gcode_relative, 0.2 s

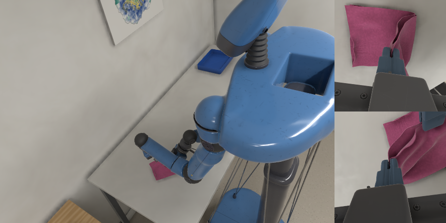R 403 132 894, 35 43 -83, 67 -73 -9, 2. L 501 125 896, -11 -27 -96, -61 -74 28, 3. Base. Camera -194 735 2086, 50 -54 -68, -82 -55 -16

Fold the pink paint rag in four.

T1 G91 G1 X-0.5 Y-16.3 Z11.8 A0.0 B0.0 C0.0 S1.0
T2 G91 G1 X-0.4 Y-16.1 Z11.3 A0.0 B0.0 C0.0 S5.3
